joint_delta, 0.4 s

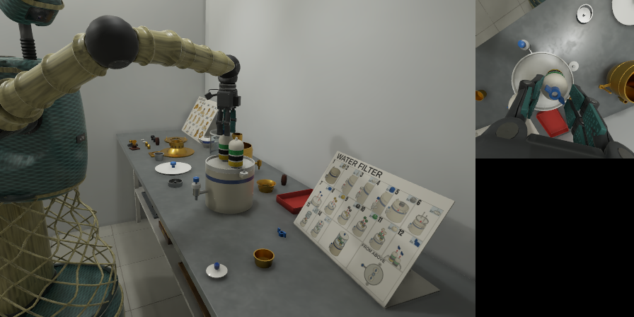R joints 118 22 70 91 -64 -81 -100, 758 32 297, 0 0 -100, 28 96 0, 49. Torso joints 552. Base. Camera 831 -1134 557, -2 95 -31, 100 3 4

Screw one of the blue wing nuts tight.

R482506527499482480260500 T499
